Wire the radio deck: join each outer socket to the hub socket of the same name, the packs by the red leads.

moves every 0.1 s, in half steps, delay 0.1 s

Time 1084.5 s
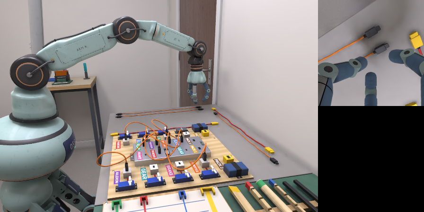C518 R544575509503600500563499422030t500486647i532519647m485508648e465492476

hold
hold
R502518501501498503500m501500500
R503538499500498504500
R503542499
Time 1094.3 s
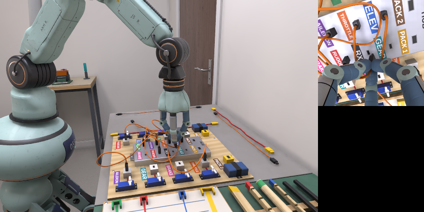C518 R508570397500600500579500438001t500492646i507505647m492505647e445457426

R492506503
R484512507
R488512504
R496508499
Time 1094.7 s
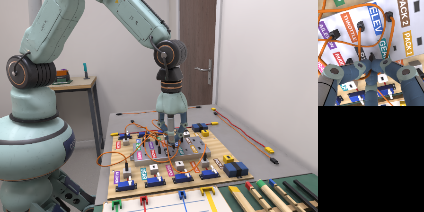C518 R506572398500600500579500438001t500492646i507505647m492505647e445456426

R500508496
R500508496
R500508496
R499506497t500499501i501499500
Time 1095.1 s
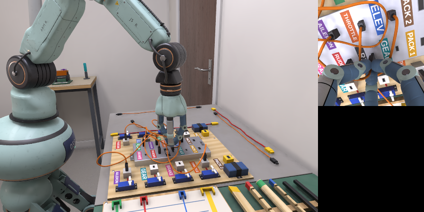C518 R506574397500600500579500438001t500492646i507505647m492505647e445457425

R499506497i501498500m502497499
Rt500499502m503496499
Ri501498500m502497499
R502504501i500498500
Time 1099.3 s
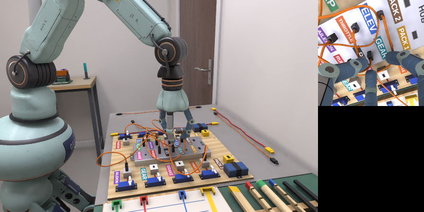C518 R507570398500600500571500429024t500487647i529517647m488507647e444456426

hold
hold
R500468500
R498438506500496500500
R482430534500478500500
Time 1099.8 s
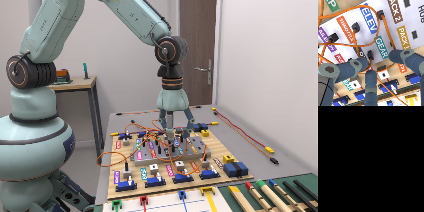C518 R507568398500600500571500429027t500486647i532519647m488507647e443455427

R468442565502458501500
R457462584502444501500
R451480595502436501500
R448494598502434501500
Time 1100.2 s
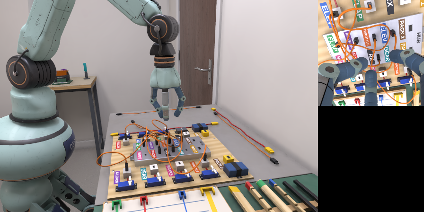C518 R501555410500600500587500451027t500487647i532519647m488507647e433446434

R448500598502436501500
R448506598502436501500
R448512598502434501500
R449520596502436501500
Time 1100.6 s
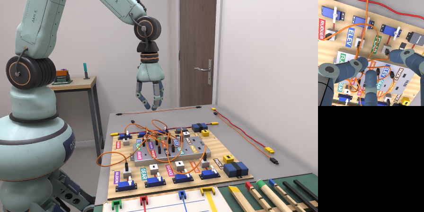C518 R489555431500600501600500499027t500487647i532519647m488507647e422439443

R449526594502438501500
R449532594504436501500
R450538592504438501500
R455546585503442499500
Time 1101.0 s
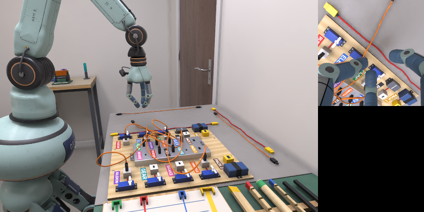C518 R478561452499600501589500546027t500487647i532519647m488507647e417437448

R458556578503448499500
R470558559502462501500
R481552537502474501500
R491532518
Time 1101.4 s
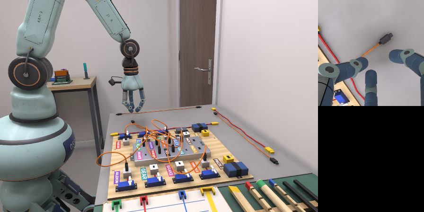C518 R469572468499600501565500576027t500487647i532519647m488507647e421439453

hold
R500500500502500501500
R500500500
hold
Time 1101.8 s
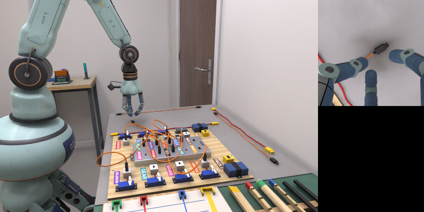C518 R468576470499600502561499579027t500487647i532519647m488507647e424441455

R500504500
R499518502498496499500
R500534504496490499500
R502538505496490499500
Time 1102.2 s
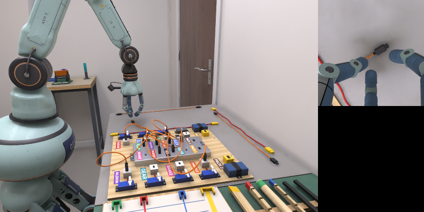C518 R468578471499600502560499580027t500487647i532519647m488507647e425442455

R501534503
R500526500499498497500
R498520499
R500512500500500500500
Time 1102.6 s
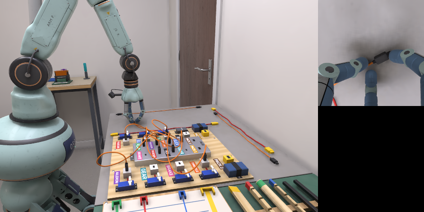C518 R468585471500600500556500583027t500487647i532519647m488507647e431445458

Ri500499499
hold
hold
Rt500509500m507495500
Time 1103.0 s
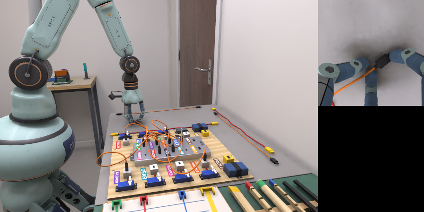C518 R468586471500600500556500583027t500487647i533519646m489507647e433446458

Rt500514499i500499500m509494500
Rt500514499m509494499
Rt500507499m510494498
Rt500499498m509494496
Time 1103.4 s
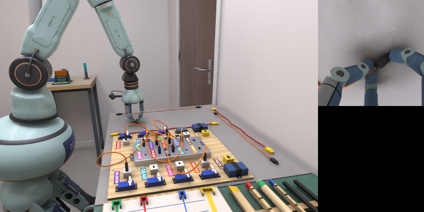C518 R468586471500600500556500583017t500496648i533518646m493504648e432446458

Rt500497498i499500500m509494494
Rm505495495
Rt500499499m501498496
Ri499501501m500500498
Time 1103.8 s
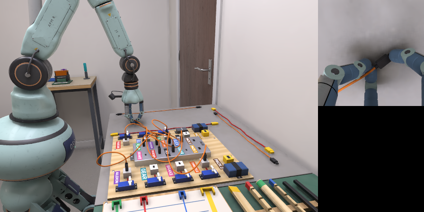C518 R468586471500600500556500583019t500492647i533519646m495503647e432446458

Rm499500499
hold
Ri501500501m500500501
R498500499502500501500
R500490496507502503500i503500501
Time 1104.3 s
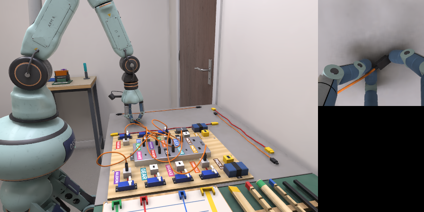C518 R468586471500600500556500583020t500492646i532519647m493504647e433446458

R500480494517504507500i503500501m501500499
R502478494524504510500i501500500
R503482493528504511500i499500499
R503484493531506515500
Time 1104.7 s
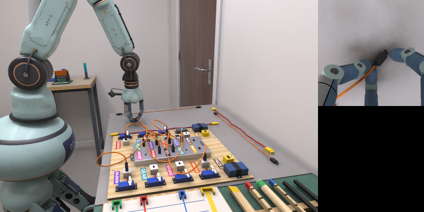C518 R468583471495599512558493581021t500492646i534519648m493505647e431445454

R504484495531506515500m500499500
R502484494535506516500
R502484494535504514500
R501490496524502510500
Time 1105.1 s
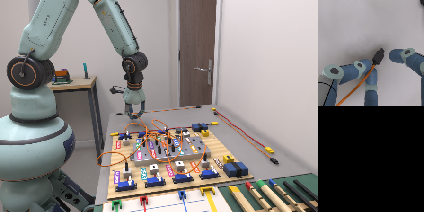C518 R468579470486592535563481575020t500492646i533519647m493505647e434446448

hold
hold
R500500500
hold
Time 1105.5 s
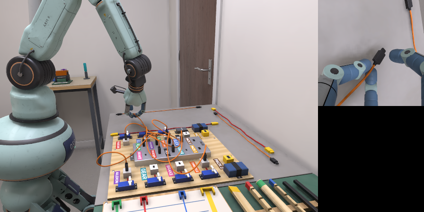C518 R468578470482587545564476573020t500492646i533519647m492504647e437448445

hold
hold
Ri495497500
Ri491495503
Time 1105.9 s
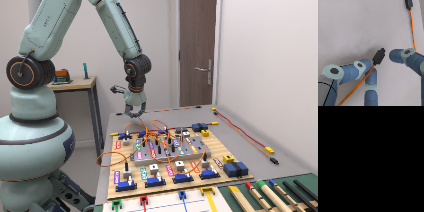C518 R469578470482588545564476573020t500492646i533519647m492504647e437448445

Ri491495503
Ri491495502
Ri488493500
Ri487493499
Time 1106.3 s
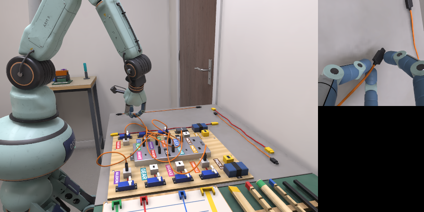C518 R469578470482588545564476573014t500492646i524514649m492504647e437448445

Ri486492497
Ri489494497
hold
Ri495497498
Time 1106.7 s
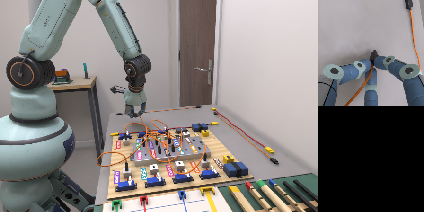C518 R469578470482588545564476573003t500492646i510506648m492504647e437448445

Ri498499499
hold
hold
hold
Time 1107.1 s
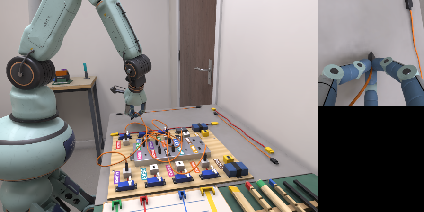C518 R469578470482588545564476573002t500492646i508505647m492504647e437448445

R499498502483500493500
R498498506465502486500
R499496508462500482500
R499496508467500485500
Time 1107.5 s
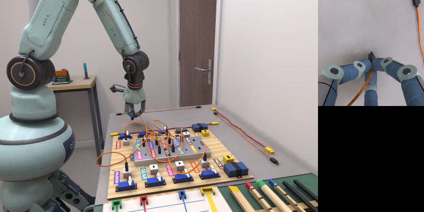C518 R468578470487593533564482575002t500492646i508505647m492504647e432445448

R500496506469500485500
R500498506469500485500
R501504507471500486500
R500514506477500488500
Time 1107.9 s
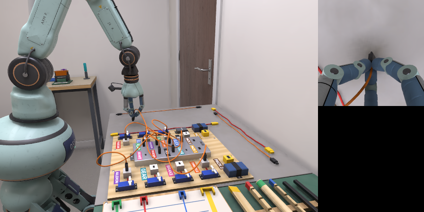C518 R469577471498600510562494578002t500492646i508505647m492504647e425441454

R499520504485502490500
R499520504493502491500
hold
Rt500500501i498498499
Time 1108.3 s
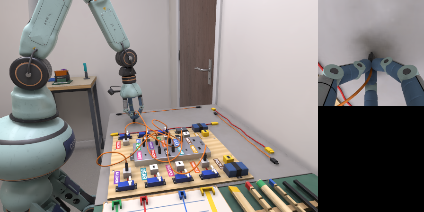C518 R469580471507600497562498578002t500492646i508505647m492504647e426442457

R500502500i496498499
R500496500t500500502i495497499
R500486500i494496498
R501478498i496498498
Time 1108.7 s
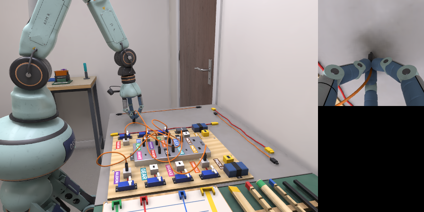C518 R468580471507600497562498578002t500492647i508505648m492504647e425442457

R500484500t500501499i498499498
R500494500t500502498i499499499
Rt500502497
Rt500501499i499499499
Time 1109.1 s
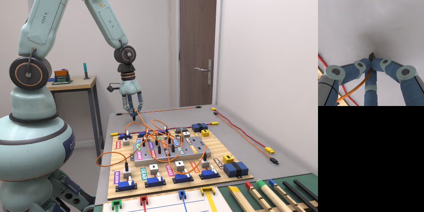C518 R468577471507600497563498578001t500492647i508505647m492504647e423440456

Ri499499498
Rt500501500i499499499
hold
hold
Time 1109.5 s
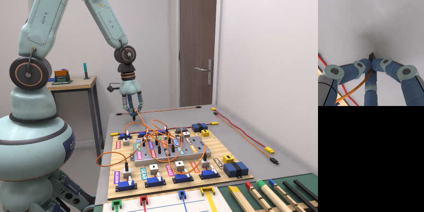C518 R468577471507600497563498578001t500492647i508505647m492504647e423440456

Ri499499500
hold
hold
R509470493500506500500
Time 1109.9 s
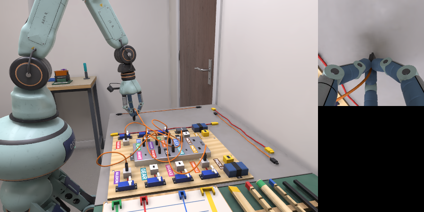C518 R468577471507600497563498578001t500491647i507505647m492504647e423440456

R521440485502516501500
R535420473502528501500
R547418463504540501500
R565430451504552501500
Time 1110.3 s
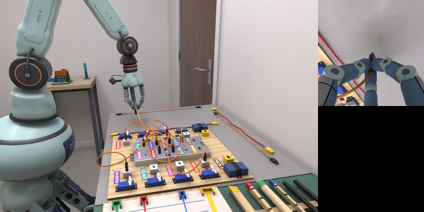C518 R473566468506600497571497570002t500491647i507504647m492504647e416437453

R575450442504562501500
R584474437504570501500
R585492433504572501500
R589500430502574501500
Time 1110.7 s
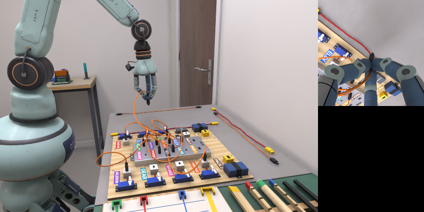C518 R488554457504600499595497532001t500491647i507504647m492504647e418438449

R589504430502574501500
R588510432502572501500
R585520433502570501500
R576542440502564501500
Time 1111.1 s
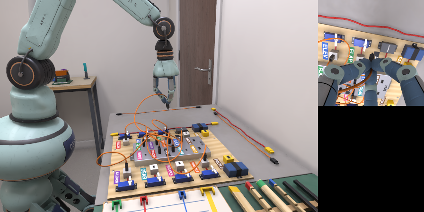C518 R507555442501600499597499478002t500491647i507504647m492504647e434446445

R566562449500556500500
R546568465500540500500
R525560480500524500500
R510536491
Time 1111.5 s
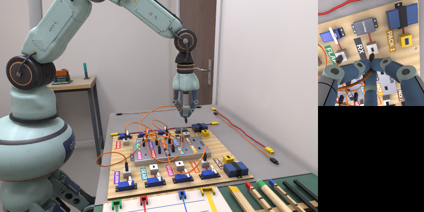C518 R521566431500600500580501440002t500491647i507504647m492504647e449458440

R503512497
hold
hold
hold
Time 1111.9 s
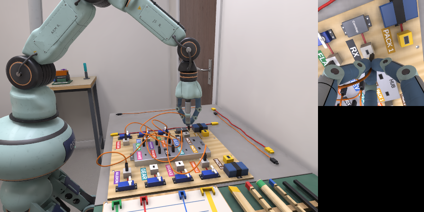C518 R523571430500600500577500436002t500491647i507504647m492504647e452461439

hold
R501500503500488500500
R501500503500478500500
R501500503500474500500
R501498503500476500500
